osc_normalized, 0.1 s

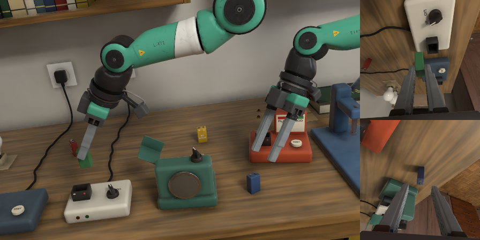R 1 6 93, -20 48 -86, -92 -38 0, 44. L 47 397 137, 12 50 -86, -99 13 -6, 16. Base. Camera -668 203 522, 90 -3 -44, -9 -99 -12

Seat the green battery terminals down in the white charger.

[0.000, 0.000, 0.000, 0.000, 0.000, 0.000, -0.09, -0.023, 0.005, -0.013, -0.001, 0.010, 0.006, 1.00, 0.000, 0.000, 0.000]
